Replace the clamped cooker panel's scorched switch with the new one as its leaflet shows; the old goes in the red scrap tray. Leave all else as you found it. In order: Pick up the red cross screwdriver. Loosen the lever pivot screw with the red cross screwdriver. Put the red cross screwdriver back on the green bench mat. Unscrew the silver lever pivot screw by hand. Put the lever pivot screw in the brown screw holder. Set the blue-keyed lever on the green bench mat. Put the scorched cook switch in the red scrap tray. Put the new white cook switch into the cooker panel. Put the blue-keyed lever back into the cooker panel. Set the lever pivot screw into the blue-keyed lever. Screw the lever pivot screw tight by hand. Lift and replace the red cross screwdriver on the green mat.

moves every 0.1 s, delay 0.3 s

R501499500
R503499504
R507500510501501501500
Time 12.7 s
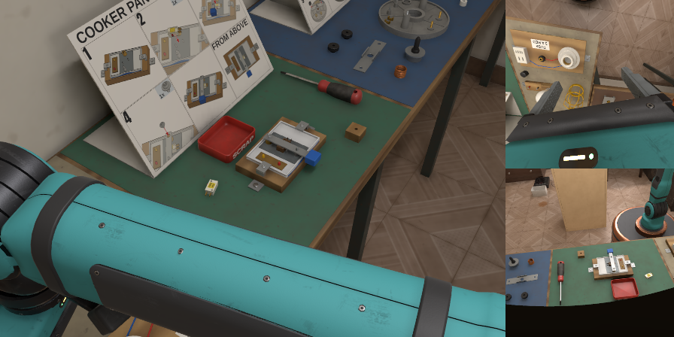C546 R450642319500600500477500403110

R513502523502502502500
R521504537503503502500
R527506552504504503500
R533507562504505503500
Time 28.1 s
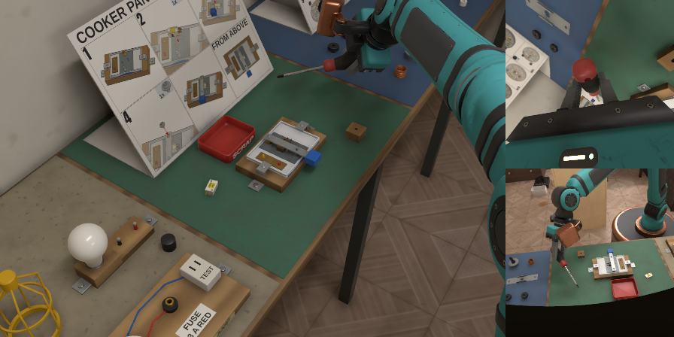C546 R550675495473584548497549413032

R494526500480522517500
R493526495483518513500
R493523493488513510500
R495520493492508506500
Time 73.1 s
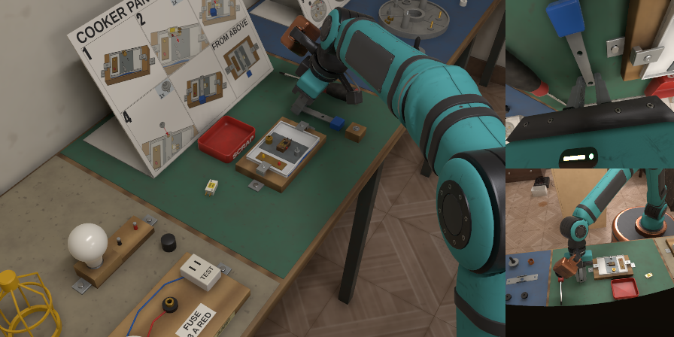C546 R524696485468592522443500418029

hold
R501493499
R501487498500500501507
R500477496
R498469491500500500506
R495466479
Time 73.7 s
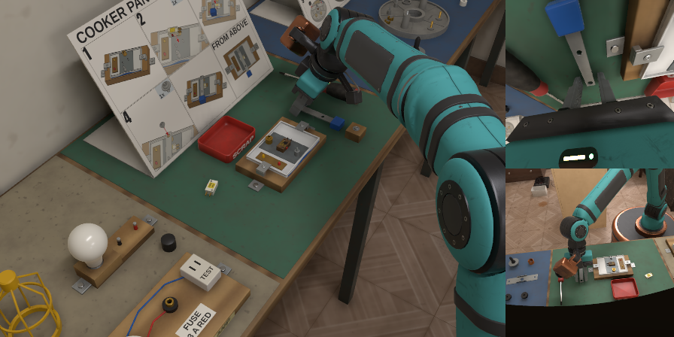C546 R524695485468592522443500418036

R492467466500500500503
R488475451
R485484440500500500503
R484494436
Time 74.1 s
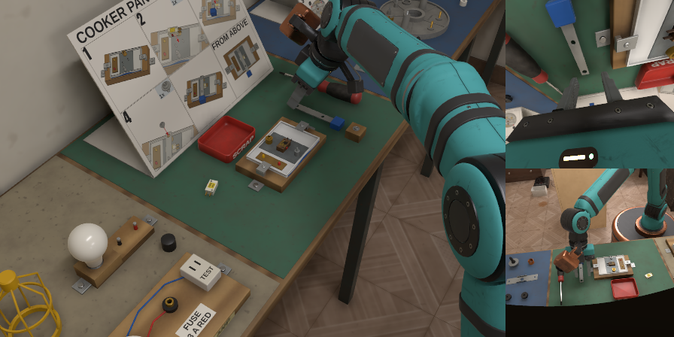C546 R522685480468592522443500418045

R485500439
R488507450
R491513464
R496517479
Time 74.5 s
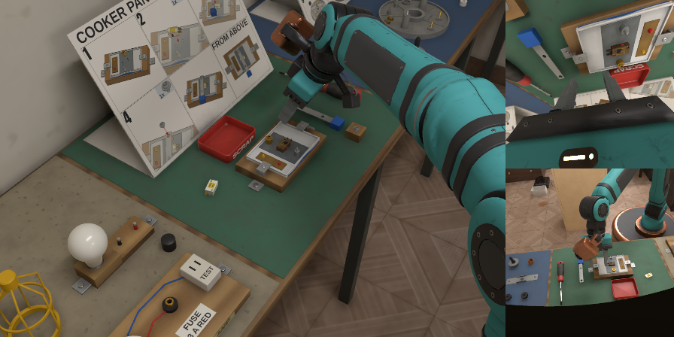C546 R517682460468592523443500418048

R498517490
R500513495
R500508498
hold
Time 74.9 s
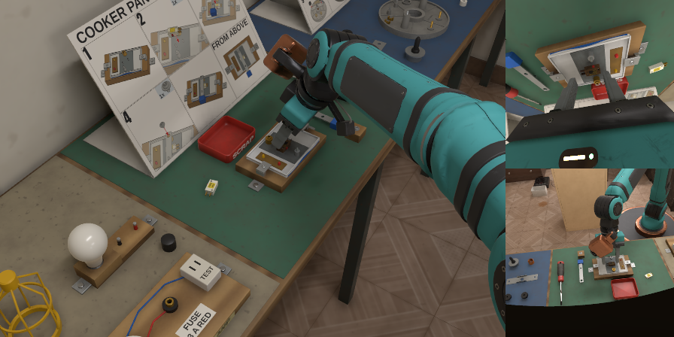C546 R514687451468592522443500418048

hold
R501499499
R501499499500500500460
R501499499500500500460
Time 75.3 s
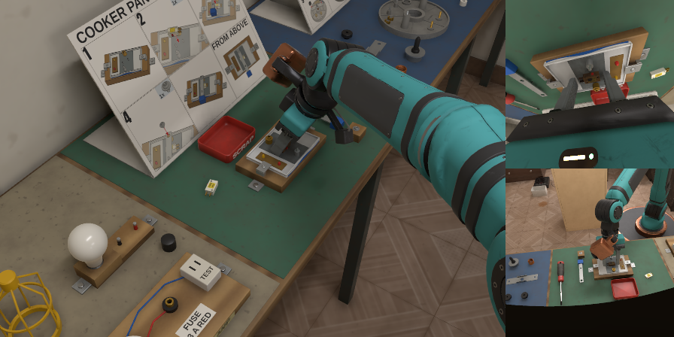C546 R514689450468592522443500418048

R500498499500500500460
R500498499500500500490
R500498499500500500490
R501499499500500500490
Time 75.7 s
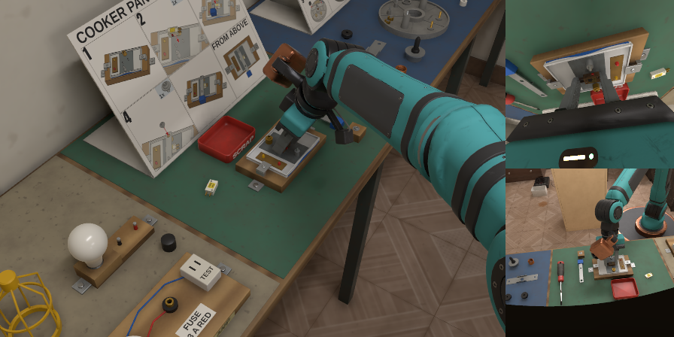C546 R514689450468592522443500418036

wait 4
R501497499
R501495499
R500491499
R499486499
R495482501500501500500
R488479503500503501500
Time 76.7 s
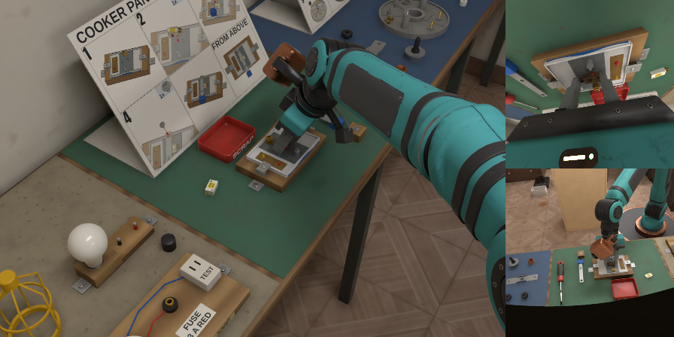C546 R514689450468592522443500418036

R475481508500506500500
R461485513500510500500
R448493517501513500500
R442499519501514500500
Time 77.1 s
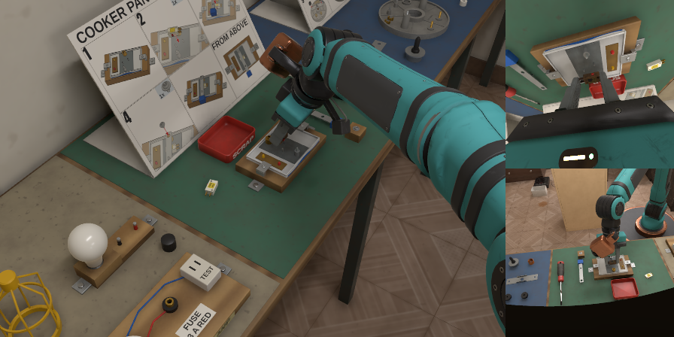C546 R510683452469592523441500419036

R447505517501513501500
R457510514501510501500
R473512508501507501500
R486510504
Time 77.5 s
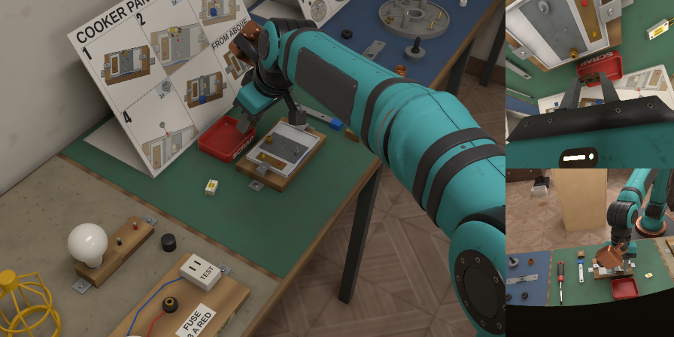C546 R495682457473592527431500428036

R495506501
hold
hold
hold
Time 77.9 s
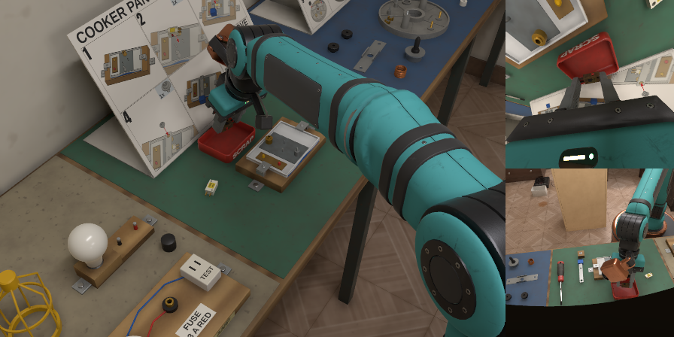C546 R486686461474592530425500434036

hold
R501504499
R501509499
R501517499
R500520499
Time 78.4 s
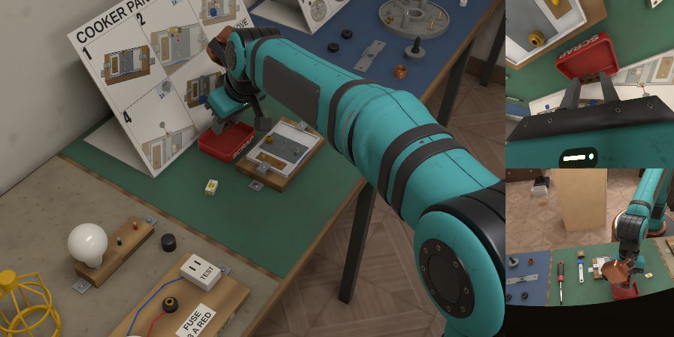C546 R485687461474592530425500434036

R501517498
R501511498
R501504499500500500500
R501501499500500500511
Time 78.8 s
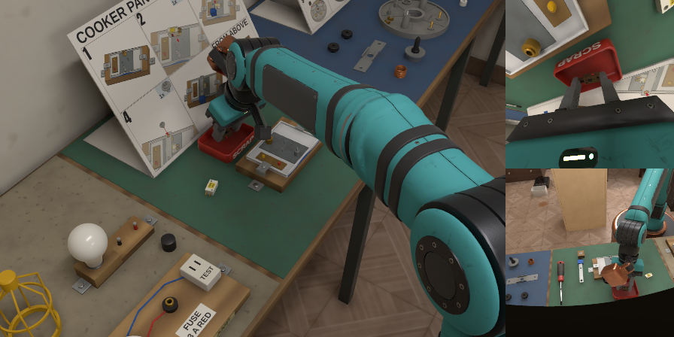C546 R485693461474592529425500434036

hold
hold
hold
hold
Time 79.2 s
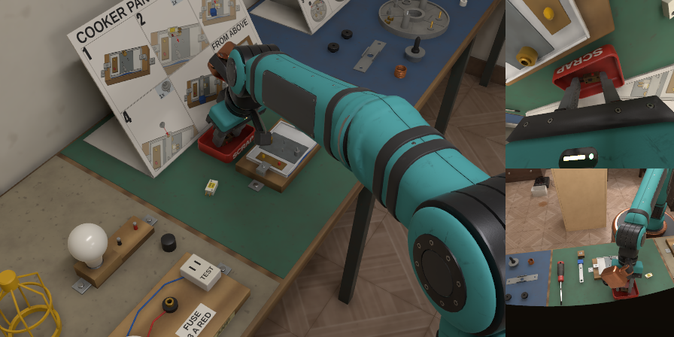C546 R485695461474592529425500434047

hold
R500493499499501500500
R500487499498504501500
R500475498495512502500
R500467495492521504500
R500465490488532506500
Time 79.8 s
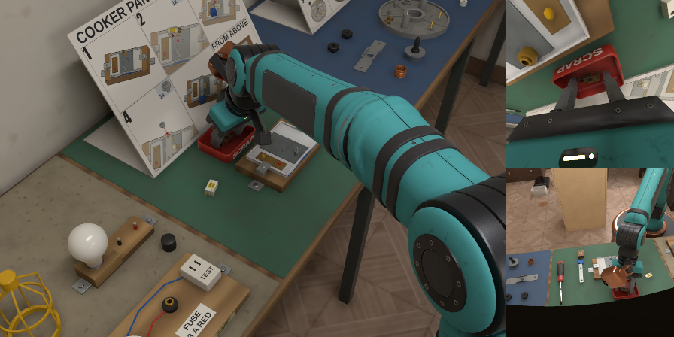C546 R485693461474592529424499435047

R499469484485542507500
R498479478483549507500
R496488474482553506503
R495495471483555506500
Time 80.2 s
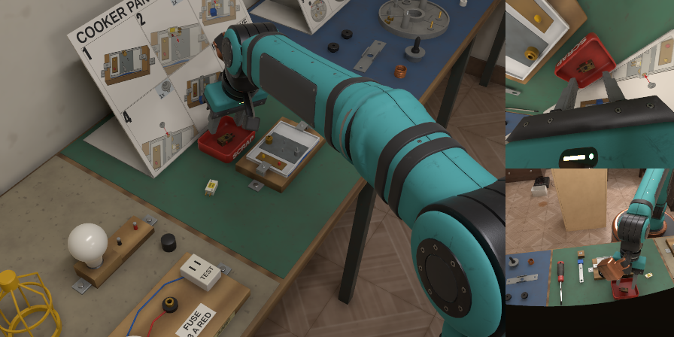C546 R485683458477594525408488463047

R495498470483556505500
R495499469484557504500
R495499469485557502500
R495499469486557501500
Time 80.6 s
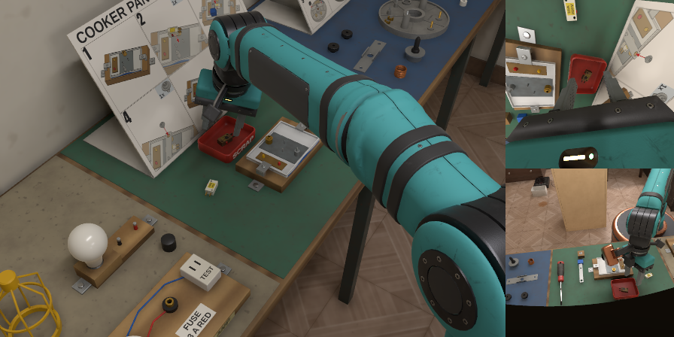C546 R483681449484597518406479528050

R495499469487557500500
R495499469488557499500
R495499469489556498503
R495503472491553497500
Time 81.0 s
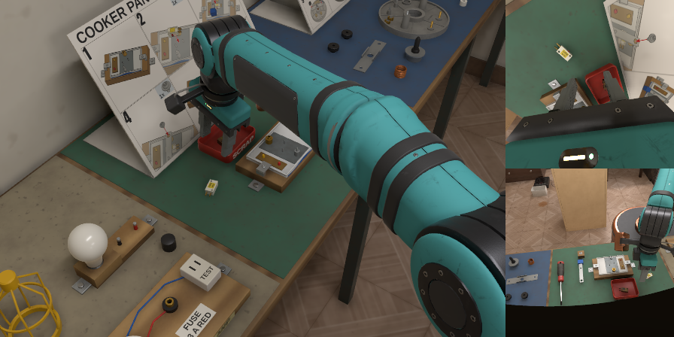C546 R481681439491599510445486582050

R497507475493547497500
R497514481495535497500
R498517487496523498500
R499517493498512499500
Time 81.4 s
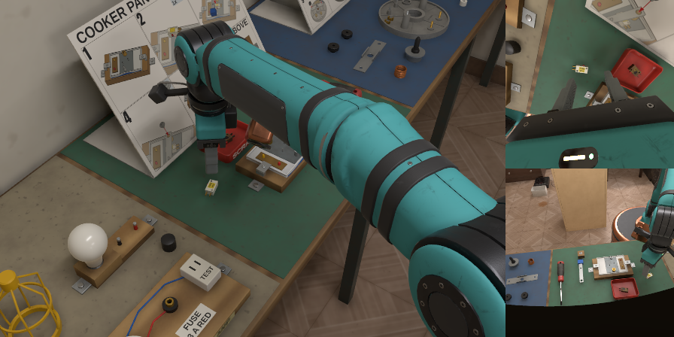C546 R480681431497600504498496600053

R500515496
hold
hold
hold
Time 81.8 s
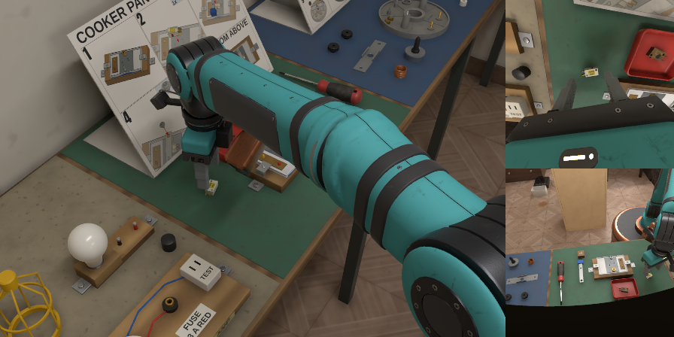C546 R479688427500600500525500597053

hold
R501503499500502500500
R502508499500503500500
R503514499500504500500
R503516499500504500500
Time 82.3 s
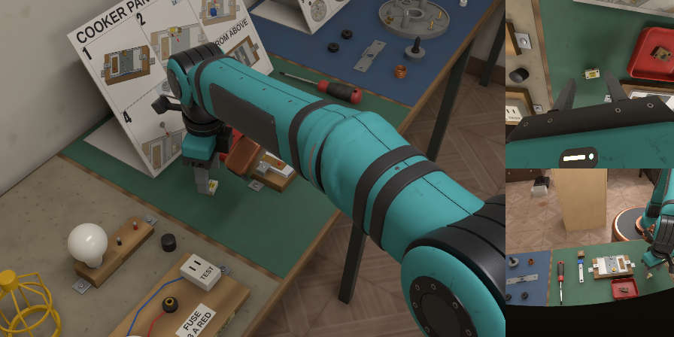C546 R479689427500600500525500597053

R502514499
R501509499
R501504499
R501501499
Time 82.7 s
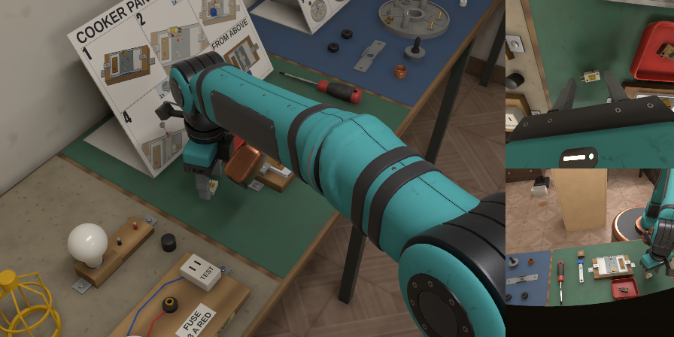C546 R479695427500600500530500596053

hold
hold
R500499499500500500460
R500499499500500500460
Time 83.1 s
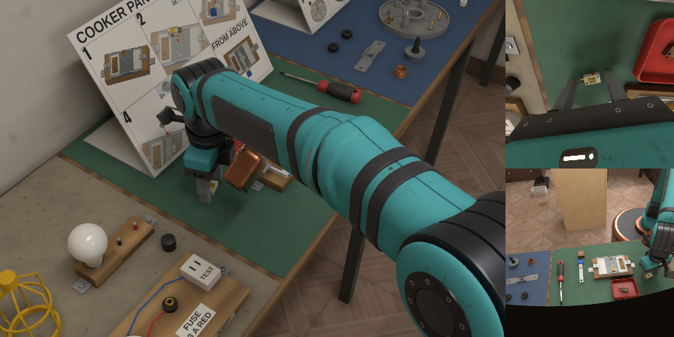C546 R480696427500600500530500595053

R501499499500500500460
R501499499500500500490
R501499499500500500490
R501499499500500500490
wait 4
R501495499500499500500
R501491499500496500500
R500483499500488500500
R501477499500478501500
